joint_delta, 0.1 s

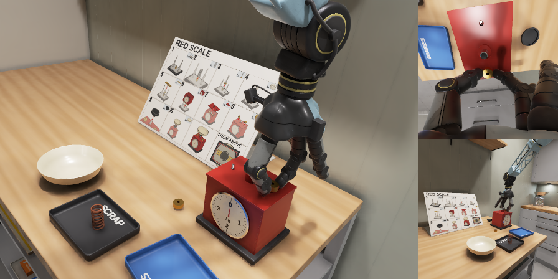R joints 45 41 2 87 -1 52 -9, 602 -515 155, 0 1 -100, 83 -56 0, 18, tips 0 -23 175, 30 112 167, 0 18 177, -30 109 170. Torso joints 516. Camera 72 -541 514, 84 25 -49, 34 -94 9

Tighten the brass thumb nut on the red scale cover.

R455501435498551505714485t500512496i500493505m500481492r500500500
